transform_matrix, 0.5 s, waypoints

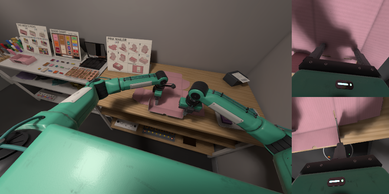R 486 -131 82, -1 0 -100, 0 -100 0, 0. L 611 56 15, 0 0 -100, -100 0 0, 99. Base. Camera 122 20 639, 60 16 -78, 27 -96 0
right matrix: 1.000 -0.001 -0.010 0.486 -0.001 -1.000 0.000 -0.131 -0.010 0.000 -1.000 0.082; gripper: 0.000
left matrix: 0.000 -1.000 0.001 0.611 -1.000 0.000 -0.004 0.056 0.004 -0.001 -1.000 0.015; gripper: 0.099
base: 0.000 0.000 0.000

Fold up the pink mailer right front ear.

right matrix: 1.000 -0.002 -0.004 0.562 -0.002 -1.000 0.002 -0.128 -0.004 -0.002 -1.000 0.082
left matrix: -0.006 -1.000 0.000 0.610 -1.000 0.006 -0.003 0.056 0.003 0.000 -1.000 -0.004; gripper: 0.100
